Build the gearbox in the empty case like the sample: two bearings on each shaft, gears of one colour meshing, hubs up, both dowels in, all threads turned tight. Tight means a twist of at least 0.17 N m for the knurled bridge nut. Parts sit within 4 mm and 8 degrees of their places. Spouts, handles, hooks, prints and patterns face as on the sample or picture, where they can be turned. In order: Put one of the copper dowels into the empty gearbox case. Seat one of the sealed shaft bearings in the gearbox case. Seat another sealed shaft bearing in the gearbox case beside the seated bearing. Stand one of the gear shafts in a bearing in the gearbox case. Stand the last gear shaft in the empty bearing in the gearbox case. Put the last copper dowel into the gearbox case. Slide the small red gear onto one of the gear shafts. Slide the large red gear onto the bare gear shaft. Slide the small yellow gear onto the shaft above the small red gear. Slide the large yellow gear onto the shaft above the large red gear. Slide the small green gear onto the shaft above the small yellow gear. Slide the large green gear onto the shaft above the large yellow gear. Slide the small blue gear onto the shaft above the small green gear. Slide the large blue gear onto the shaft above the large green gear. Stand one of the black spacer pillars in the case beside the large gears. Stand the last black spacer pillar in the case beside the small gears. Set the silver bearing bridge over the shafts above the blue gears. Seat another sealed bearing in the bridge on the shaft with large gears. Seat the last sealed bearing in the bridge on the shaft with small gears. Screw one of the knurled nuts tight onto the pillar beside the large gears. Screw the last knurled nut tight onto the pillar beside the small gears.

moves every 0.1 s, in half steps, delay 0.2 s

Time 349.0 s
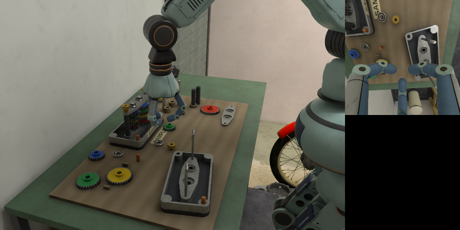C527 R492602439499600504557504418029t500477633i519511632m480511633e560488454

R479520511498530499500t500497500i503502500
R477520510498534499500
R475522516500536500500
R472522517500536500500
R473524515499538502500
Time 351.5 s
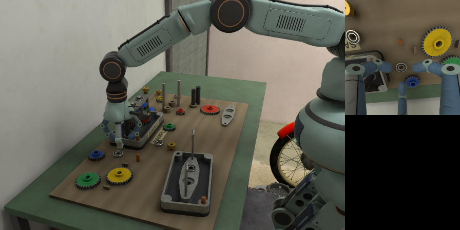C527 R457631459500600500412500452044t500470632i526515632m474515633e536535463

R484514509499522502500
hold
hold
hold
hold
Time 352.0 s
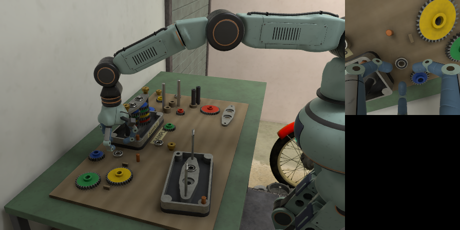C527 R453635461500600499405500470044t500470632i526515632m474515633e535543464

hold
R500524500502500501500
R501546503
R501550503
R501538503
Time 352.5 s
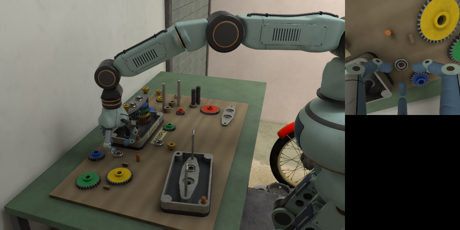C527 R453641461500600500405500470044t500470632i526515632m474515633e535547464

R502522501
hold
hold
hold
Rt500503500i496498500m505497500
hold
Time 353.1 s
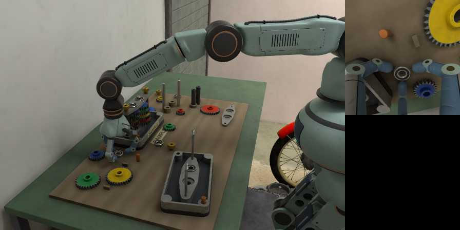C527 R453645461499600500405499470044t500470632i526515632m474515633e535551464

Rt500506500i496498500
Ri496497500m505497500
Rt500504500i496497500m505497500
Rt500503500i496497500
Rt500498500i498499500m500500499
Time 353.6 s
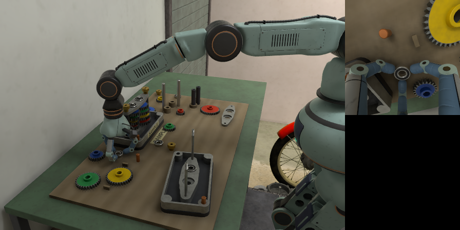C527 R453645461499600500405499470031t500476632i520512632m480511633e535551464

Rt500506496i490495494m510494493
Rt500513492i481490486m519489485
Ri483490487m518490487
R500494500m517490488
R503482499502498501500m518490487
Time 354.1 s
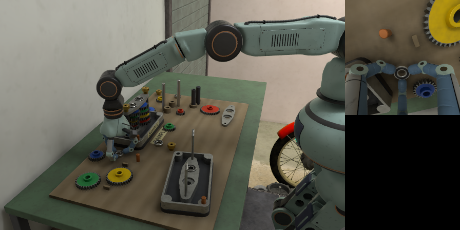C527 R453645461499600500405499470027t500476632i518510632m482510632e535551464

R509464493502496501500t500514492i482490487
R522446481500494500500
R540436468500492500500
R560434455500488500500t500514491i481489485m519489486
R573440444501484498500t500515490i480488484m520488484
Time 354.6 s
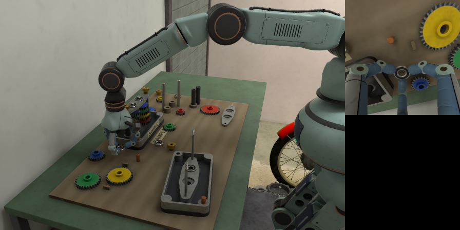C527 R458634458499600501406499465027t500477632i518511632m482510632e537532462

R579446440499482497500t500516490i479488483m521488484
R579454438499480497500t500516489i479487482m522487483
R582460437501480498500t500517489i478487482m522487482
R583464433501480498500i478487481
R583468433499480497500t500518488i477486480m523486481
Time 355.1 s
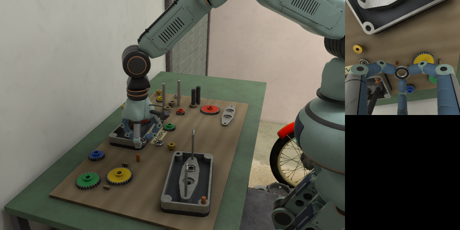C527 R482619439498600501415499448027t500477632i519511632m482510632e548504454

R583472435499480497500
R585478434501482498500t500519487i476486479m524486479
R582492437501482498500
R571510444501482498500t500517488i478487481m522486481
R553538458499488497500t500519486i476485478m524485478
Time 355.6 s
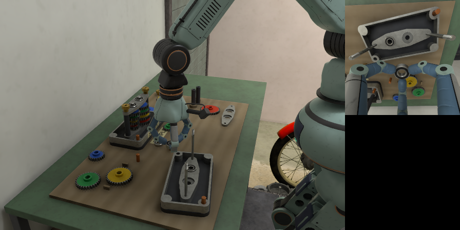C527 R503614423499600501424500435027t500477632i519511632m482510632e560489446

R528566478498494499500t500518488i477486480m523486481
R507578494t500514491i482489485m519488486
R500574500i481488485
R500552500t500516489i479487482m521487483
R500522500500500500500t500518487i477486480m523486480
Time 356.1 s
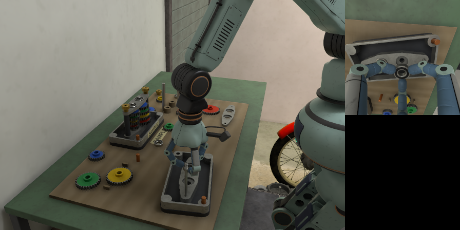C527 R510630417499600501428500430027t500477632i518511632m482510632e556497440

R500504500i478486480
Rt500514491i482488486m519488486
Rt500513491i483489486m518489486
R499506502
R499516502503500499500m517489487
R499522502503502499500
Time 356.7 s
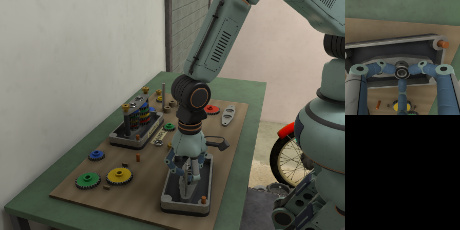C527 R510633417499600501428500430027t500477632i519510632m482510632e554499440

R499520502
R500512500
R500504500
Rt500516490i480487484m520487484
Rt500517488i478486481m522486481
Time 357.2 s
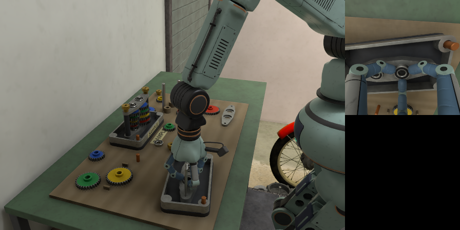C527 R510637418500600502428501431027t500477632i519510632m482510632e553502439

Rt500519487i476485479m524485479
Rt500510494i487491491m514491491
R500500500t500500501i499500500m501500500
Rt500498500i502501500m498501500
R500498500t500495500i504502500m496502500
R500492500
R500482500t500498500
R500482500497500501500i501501500m497502500
Rt500501500i501501500
hold
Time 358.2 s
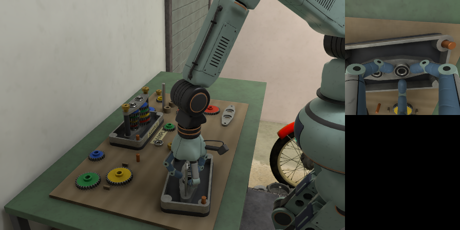C527 R510635418499600501428501431036t500472632i522512632m479512633e554500440

hold
hold
R500502500t500505500i492495500m509495500
R502504501
R502504501498500499500t500505501i496498500m505498500
R502506501i496498500m504498500
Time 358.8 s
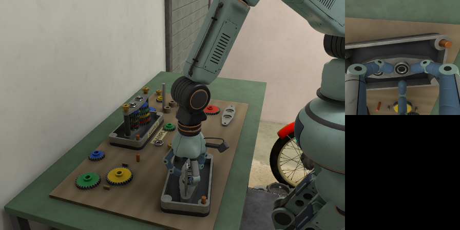C527 R510635418499600501428500431031t500475632i520511632m480511633e554500440

R500508500t500503500i498499500m502499500
R500508500t500503500
R498506499t500499500
Rt500503498i493496496m507496496
R498504499t500508495i488493492m512493491
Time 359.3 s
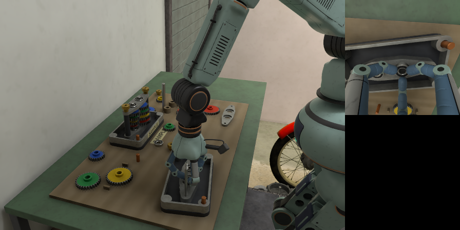C527 R510636418500600500428499431019t500481632i515508632m485509633e553501440

R498506499t500510495i487493491m513492490
R500510500t500500503i505503504m495503504
R500516500i508506506m492505506
R502520501t500493506
R500500500t500494504m494504503
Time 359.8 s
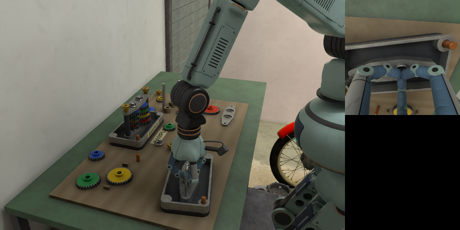C527 R510638418500600500428500431004t500488629i508504629m492504629e552502439

Rt500494505i506504504m494504504
Rt500495504i505503503m495504503
Rt500496504
Rm497502502
hold
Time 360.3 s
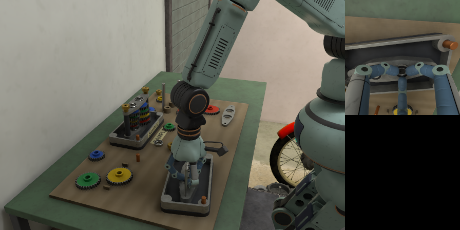C527 R510637418499600500428499431018t500483632i515508632m485509632e553502439

Ri501501502
R500504500t500489503i507505502m493504502
R500502500t500488503i508505502m492504502
R500498500t500488502i508505501m492504501
Ri503501500m499500499
R500486500t500502499i499499499m502499499
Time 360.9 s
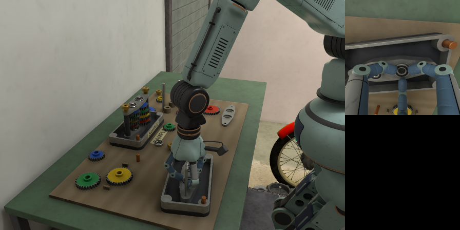C527 R510637418500600500428500431036t500473635i522513634m478513634e553502440

R501460503t500506498i497498499
R500432511m502499499
R497412525t500503499
R493404540500502500500
R492412559
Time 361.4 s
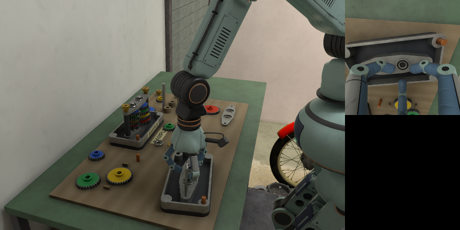C527 R509623420499600500428499431030t500477633i520512633m480512633e559492443

R488426577501502498500
R486444593501502498500
R485462601500504500500
R485478606500504500500
R484488609
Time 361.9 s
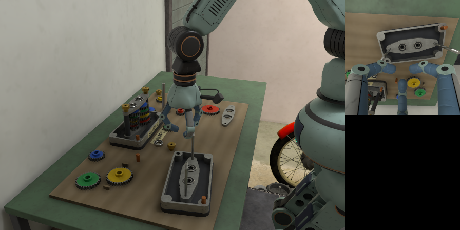C527 R506606440499600499427499432030t500477633i520512633m480512632e567481457

R483496611502504501500
R484502609
R484506609501504498500
R484506609
R484506609502504501500
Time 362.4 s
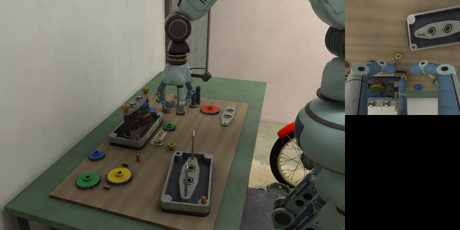C527 R502604470499600499424499434030t500477633i520512633m480512632e565482471

R484504609
R484504609502504501500
R484506609
R484506609500504500500
R484504609
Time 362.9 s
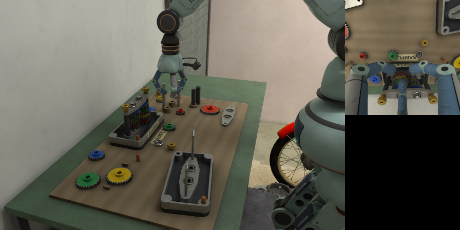C527 R497605501500600499422499437030t500477633i520512633m480512632e562488485

R484504609502502501500
R484506609502504501500
R483506611
R484504603502504501500
R489504586
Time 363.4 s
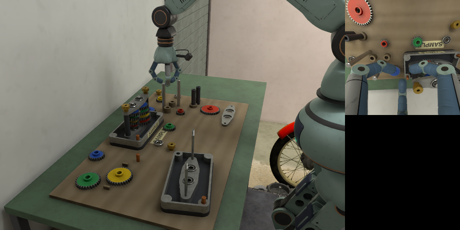C527 R493606531500600499420499440030t500477633i520512633m480512632e559499500

R492504559
R496502528
hold
R498498499
hold
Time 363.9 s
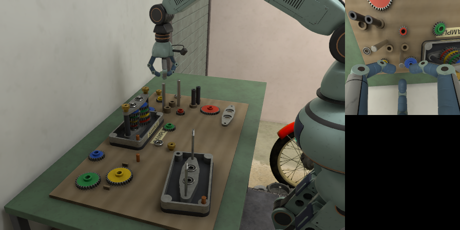C527 R490607548500600499420499441030t500477633i520512633m480512632e557507507

R500510500
R499532502
R497548503500502500500
R497546503
R497534501501500503500
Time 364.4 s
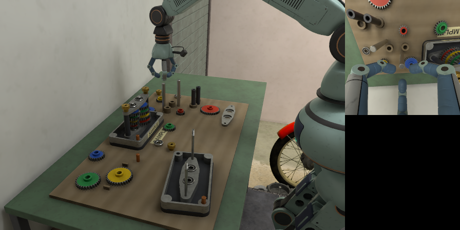C527 R490612548500600500419500441030t500477633i520512633m480512632e556510508

R500518500
hold
hold
Rt500504500i495497500m504498500
hold
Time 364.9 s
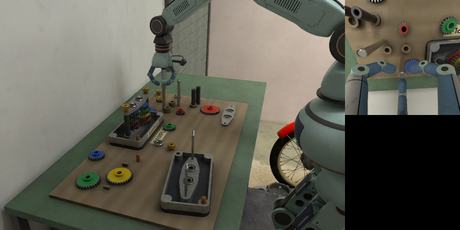C527 R490618548499600500419499441030t500477633i520512633m480512632e555512508

Rt500504500i495497500m504498500
Rt500504500i495497500m504497500
Rt500504500i495497500m504497500
Rt500504499i495497499m504497500
Rt500504499i495497499m504498500
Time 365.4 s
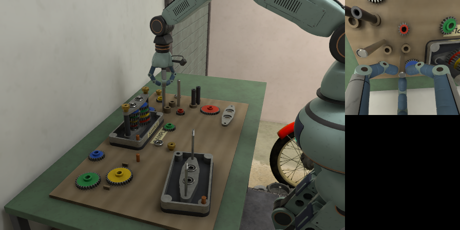C527 R490618548499600500419499441016t500483633i513507633m486508633e555512508

Rt500499500i499500500m504498500
Rt500501499i498499498m502499498
Rt500505497i493496495m507497495
Rt500508495i490494492m509495493
hold
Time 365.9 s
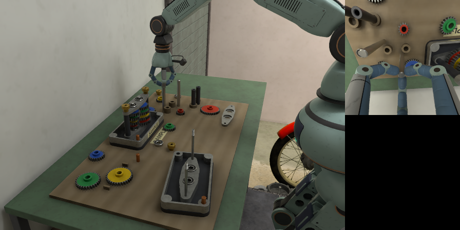C527 R490618548499600500419499441011t500485632i510506633m489506632e555512508

R500494500t500506496m508495494
R500482500
R501468496
R502448490
R503440469t500507496i490494493m509495494
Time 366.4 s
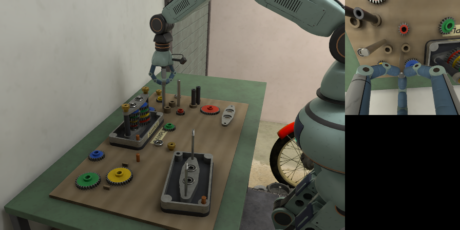C527 R490614548499600500419499441009t500486632i510506632m489506632e556510508

R507446436t500508495i489493491m510494492
R511458410501498498500t500509494i488492490m511493491
R512470395501496498500
R512482391498496499500
R512490391498496499500
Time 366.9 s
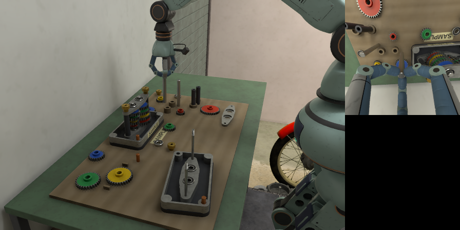C527 R492602530499600501420500440009t500486632i510506632m489506632e560495497

R512494391498496499500
R512496391498496499500
R512500391500496500500
R512502391
R512502391498498499500
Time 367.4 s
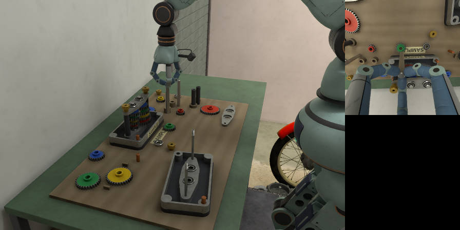C527 R495600499498600501422499437009t500486632i510506632m489506632e564485482

R511502393498496499500
R513504389
R512504391500496500500
R511504393
R512504391498496499500
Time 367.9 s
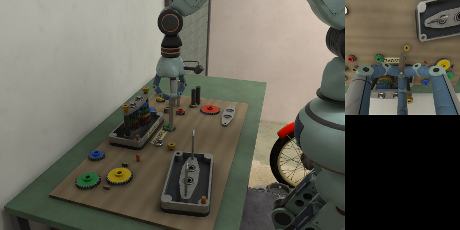C527 R499602466499600501424500435009t500486632i510506632m489506632e565482469

R512504391498496499500
R512504391498496499500
R512506391
R512506391500498500500
R511504399500496500500
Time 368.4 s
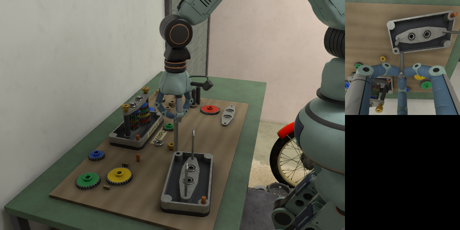C527 R502603439499600501426500433009t500486632i509506632m489506632e565482455

R509502416
R505502442
R504500474497498501500
R500498494
R500498500
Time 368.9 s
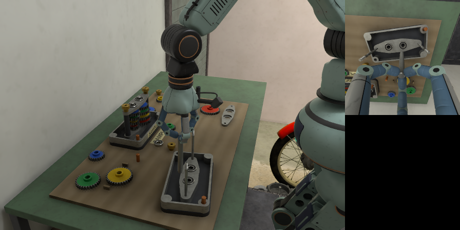C527 R504604419499600501428499431009t500486632i509506632m489506632e565484446

hold
R507502498
R526508495498500499500
R535514492
R526522493
